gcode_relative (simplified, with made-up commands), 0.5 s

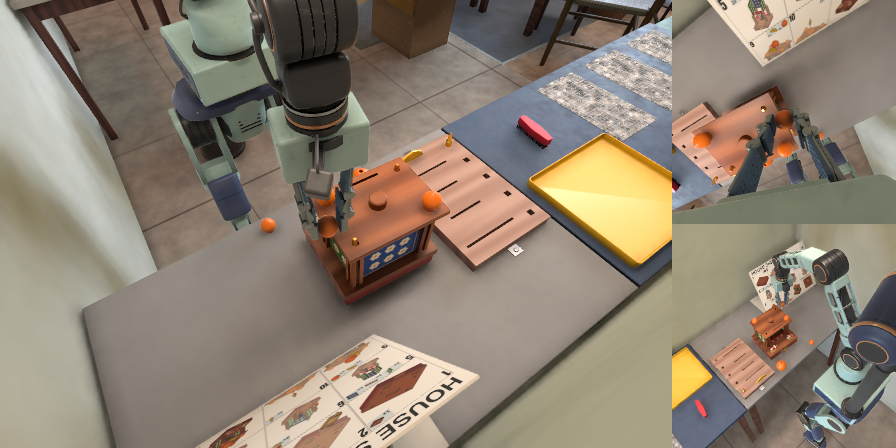R 532 -68 208, 0 0 -100, -26 -97 0, 30. Base. Camera 804 -210 629, -50 29 -81, 54 84 -4

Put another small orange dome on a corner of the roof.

G91 G1 X21.7 Y28.5 Z-0.7 A-0.1 B0.1 C0.2 S0.0
